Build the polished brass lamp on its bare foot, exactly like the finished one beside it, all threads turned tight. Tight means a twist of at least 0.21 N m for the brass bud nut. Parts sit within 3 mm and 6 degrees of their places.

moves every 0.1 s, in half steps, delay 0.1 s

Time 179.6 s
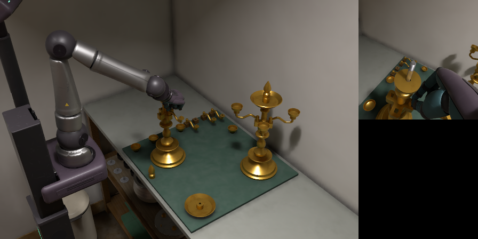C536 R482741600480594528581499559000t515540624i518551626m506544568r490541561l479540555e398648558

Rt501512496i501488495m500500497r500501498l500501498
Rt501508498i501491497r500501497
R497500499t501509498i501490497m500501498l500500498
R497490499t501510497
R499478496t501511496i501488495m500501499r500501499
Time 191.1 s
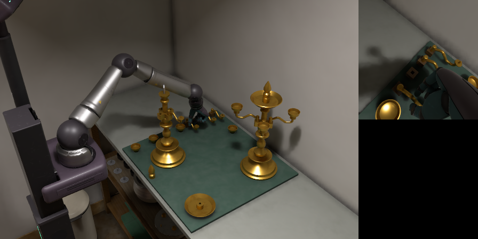C536 R507803655464593493568531567005t515532624i516561626m506543574r490540566l479539560e437700617

Rt500505500i501495500
Ri500495500
Rt500502499i500497499
Rt501506498i501493497m500500498r500501498l500500498
Rt500507497i501492496m500500497r500500497
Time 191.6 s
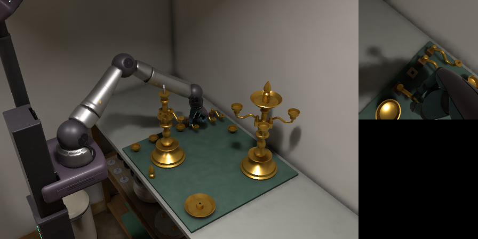C536 R507803655464593493568531567000t515535625i516556627m506543574r490540566l479539560e437700617

R499490496t501509497i501495497m500500497r500500497l501500497
R499478496m500500497r500500497
R499468496t500507498i501493497m500500497r500500497l501500498
R499464496t500505498m500500497r500500497l500500498
R499460496
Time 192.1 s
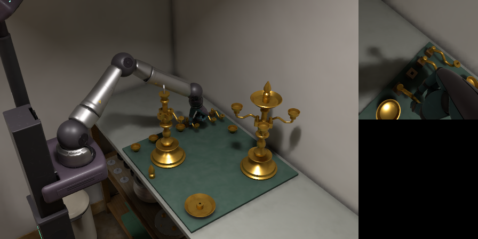C536 R507801655464593493568531567000t515536624i516556626m506544569r490540561l479539556e437698617

R501452496m500500497r500501498l500500498
R495436493500506500500
R486418490500514500500e463456496
R469398485500530500500m500501498r499501499l500501499e432438499
R450386480500546500500
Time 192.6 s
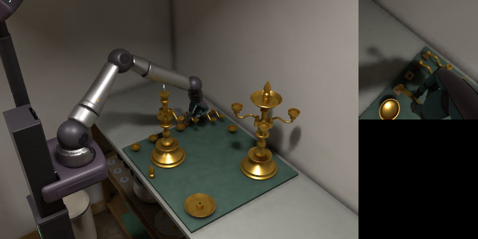C536 R507791655464593494569531565000t515535624i516555625m506544566r490541559l479539554e433692615

R436378476500560500500
R429376474501568502500
R424374472501572502500e363434485
R421374469501572502500e358446483
R417372464500572500500
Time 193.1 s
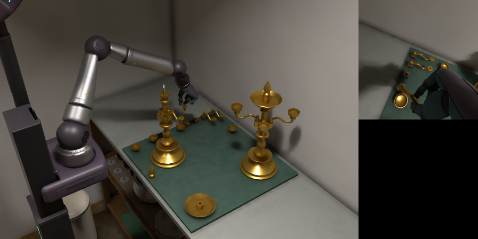C536 R495768652464593509588531535000t515535624i516555625m506545564r490541558l478540553e411677613

R412372457498570501500
R409374447498568501500
R405380436499562503500e364474453
R403388424501554502500e370478444
R403398412501544502500e375482436
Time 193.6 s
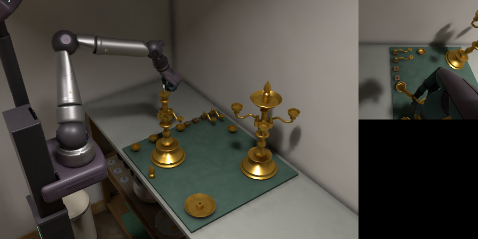C536 R477741643473593525594531487000t515535624i516555625m506545564r490541558l478540553e378668604

R404412396498534501500e383486429
R408428384498528501500e390496429
R420448371499528503500e398510445
R436466363499532503500e409536482
R460490357499536503500e432556524
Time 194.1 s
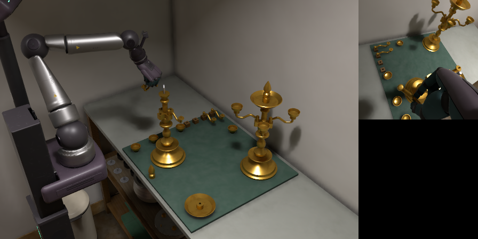C536 R461727625479593530589531467000t515535624i516555625m506545564r490541558l478540553e360666594

R479512359498538501500e461560550
R498528369500538500500e487546552
R512536383500536500500e508526542
R524540413500530500500e526508531
R532542442498524501500e536498523
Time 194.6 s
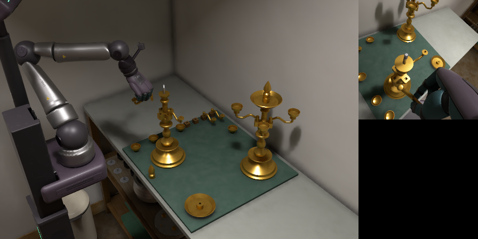C536 R457729599487593535578531446000t515535624i516555625m506545564r490541558l478540553e352675599

R536540475e537494521
R532532495498508501500
R522522503
hold
hold
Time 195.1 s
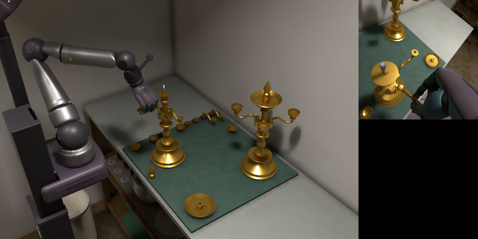C536 R463736593490593536572532438000t515535624i516555625m506545564r490541558l478541553e359674603

hold
hold
R504498499505496502500
R504498499509492507500
R506496498512488511500
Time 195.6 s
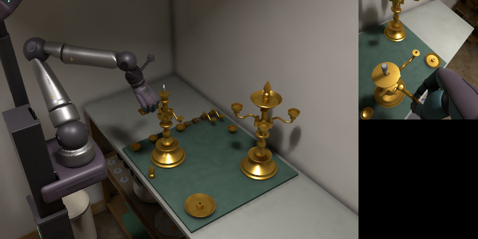C536 R463737593489593536572532439000t515535624i516555625m506545564r490541558l478540553e359674603

R506498498511488513500
R504498499
hold
R501498497503498501500
hold
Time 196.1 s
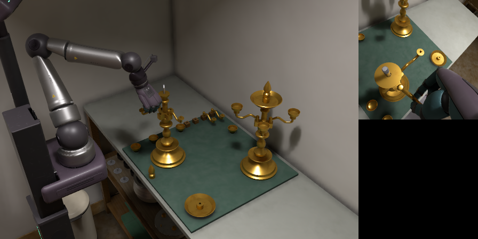C536 R464736594481590540573540445000t515535624i516555625m506545564r490541558l478540553e364668599

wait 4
R499500498
hold
Rt502506499r500501499l500501499
hold
hold
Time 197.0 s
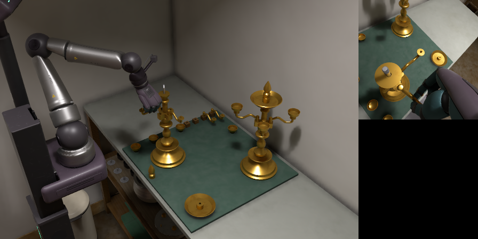C536 R464737594481589541574540446000t515535624i516555625m506545564r490542558l478541553e365667598

R501504502501502504500
R501506504504502505500
R502510506
R501512504
hold
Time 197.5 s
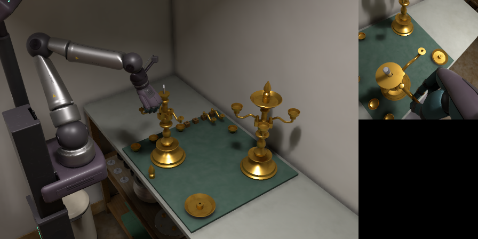C536 R464737595480588542572542446000t516535624i516555625m506545564r490542557l478541552e366667598

hold
hold
R501500496
hold
Rt500506498
hold
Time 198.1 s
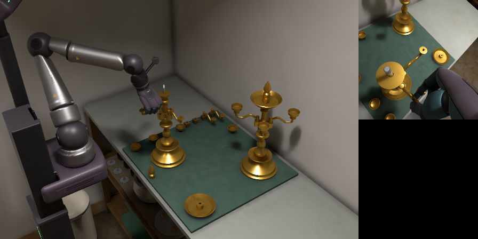C536 R464739595480588543572543446000t516535624i516555625m506545564r490542557l478541552e366666598

R501502496
R500504494
R500508494
R501510496
R504510499
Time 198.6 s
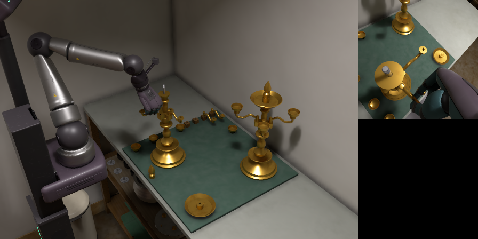C536 R464740595480588543572543446000t515535624i516555625m506545564r490542557l478541552e367666598

R504508501
R504506499
hold
hold
hold
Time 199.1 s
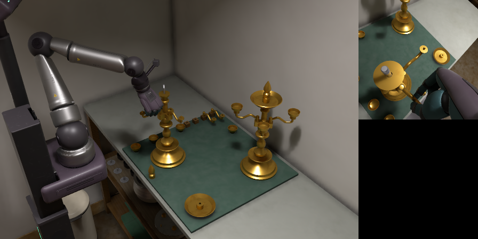C536 R465741595480588543572543446000t514535624i516554625m506545564r490542557l478541552e368666598

hold
R502502499
R502504499
hold
hold
hold
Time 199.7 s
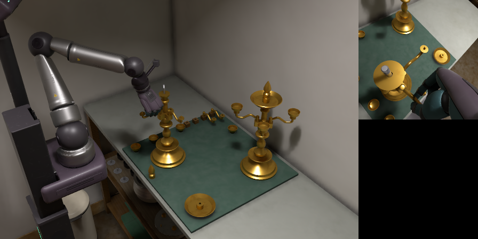C536 R465742595480588543572543446000t514535624i516554625m506545564r490542557l478541552e368666598

Rt502507498i501495498
Ri501496499
Rt500503499i500497499
hold
R499492498
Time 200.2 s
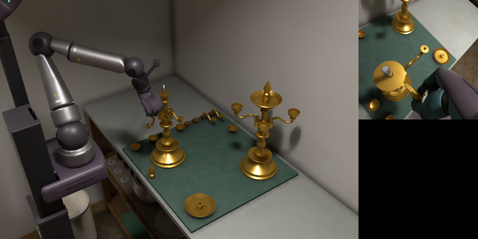C536 R465742595480588543572543446000t515539623i517552624m506545564r490542557l478541552e368666598

R499486498
R499478496
R498476494
R496476489
R495478485
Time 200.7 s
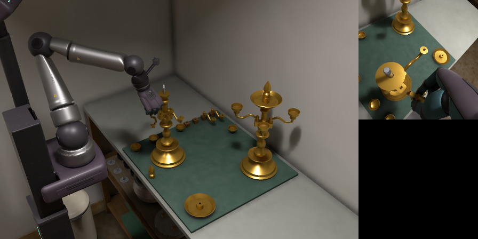C536 R465739595480588543572543446000t515539623i517551624m506545564r490542557l478541552e367666598

R495484487
hold
hold
hold
hold
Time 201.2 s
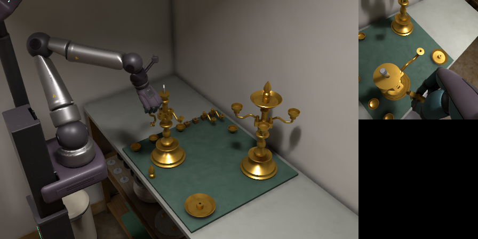C536 R464737594480588543572543446000t515539623i517551624m506545564r490542557l478541552e366666598

R492496488
R483492483
R476490475
R471490472
R471492472
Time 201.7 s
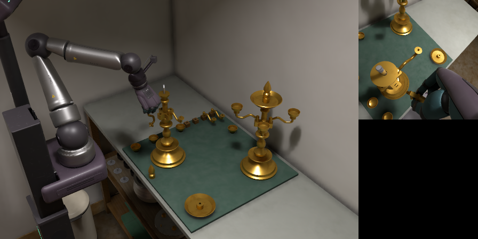C536 R462736592480588543572543446000t515539623i517551624m506545564r490542557l478541552e364667597

R470492477500502500500
R473494489500504500500
R477498502497506499500
R483504519497508499500
R489508536497512497500
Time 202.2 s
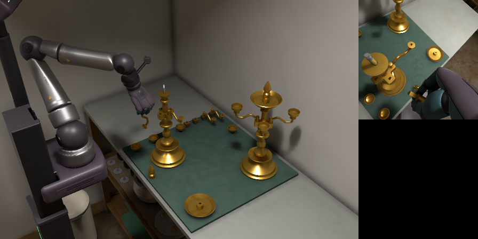C536 R457735589481588543572542444000t515539623i517551624m506545564r490542557l478541552e359670598

R493512553497516497500
R494514568494518496500
R495518582494522494500
R496520597491524493500
R502524607491528493500
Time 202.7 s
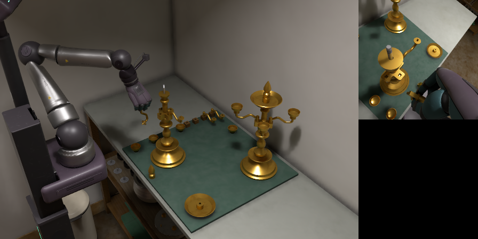C536 R455737601489591541565538435000t515539623i517551624m506545564r490542557l478541552e352682606

R511526613489530493500
R526526608489530493500
R538524601489530493500
R554522587489528493500
R570520577489526493500
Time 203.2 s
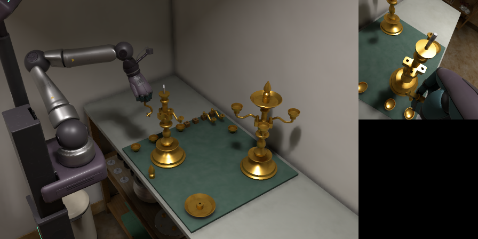C536 R458742621500594535554530421000t515539623i517551624m506545564r490542557l478541552e353694616

R589518564487522494500
R602518553488520496500
R609524538488518496500e611544554
R611530524488516496500
R609540508487512494500
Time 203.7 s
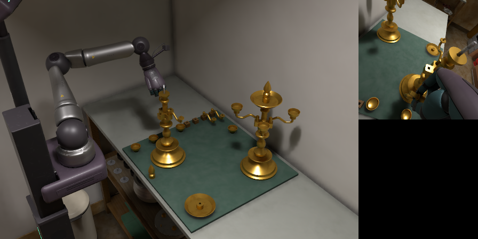C536 R475746634508596526541520411000t515539623i517551624m506545564r490542557l478541552e371702628

R604548495488508496500
R597554480490504495500
R588556473490502495500
R579558465490500497500e569546514
R571558462492498496500
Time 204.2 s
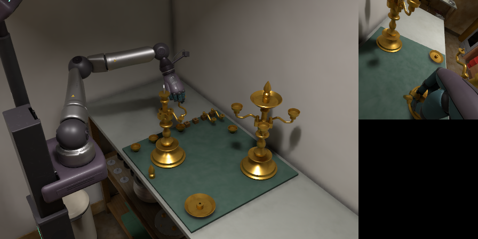C536 R496756633512598517537511408000t515539623i517551624m506545564r490542557l478541552e390711634

R566558458492498496500
R563558456492498496500
R561558457492498496500
R561558457492498496500
R556558461492498496500
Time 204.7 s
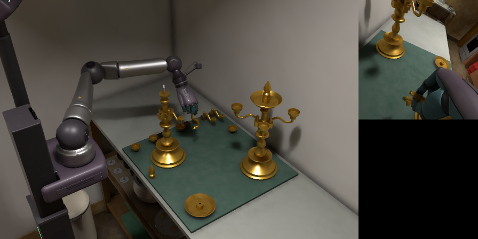C536 R510768626514598511538505408000t515539623i517551624m506545564r490542557l478541552e401719636

R547558466
R536556475495498498500e530542500
R523554481e522540501
R513546489
R506538492
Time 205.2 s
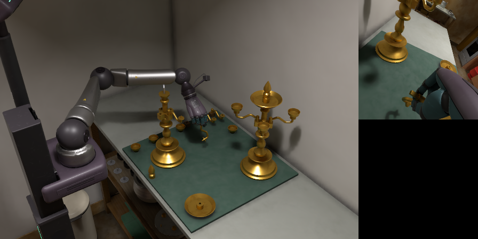C536 R519780620515599507539501408000t515539623i517551624m506545564r490542557l478541552e409726636

hold
R499512496
hold
hold
hold
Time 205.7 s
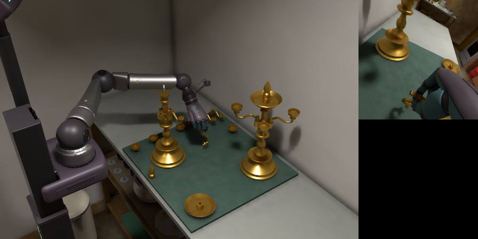C536 R520785619516599507539500408000t515539623i517551624m506545564r490542557l478541552e410729636

hold
hold
hold
R499496496
hold
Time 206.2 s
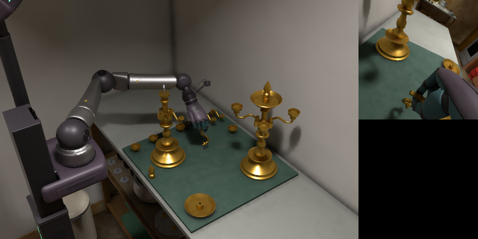C536 R520785620516599507539500408000t515539623i517551624m506545564r490542557l478541552e409729636

hold
R499506498
R499516498
R501526497
R503530497
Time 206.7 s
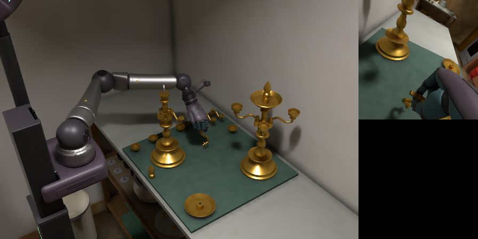C536 R519786620516599507539500408000t515539623i517551624m506545564r490542557l478541552e410730636

R508530499
R512530504
R520528508
R525526510
R529526509
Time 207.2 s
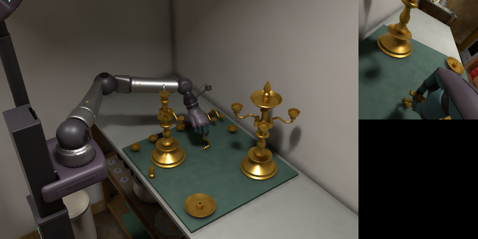C536 R521792620516599507539500408000t515539623i517551624m506545564r490542557l478541552e412732636

R529526509
R529528509t500500502i499504502m500499510r500498509l501498508e533526490
R527526510e533526490
R524526508t500502501
R524528506t500504500i500499500
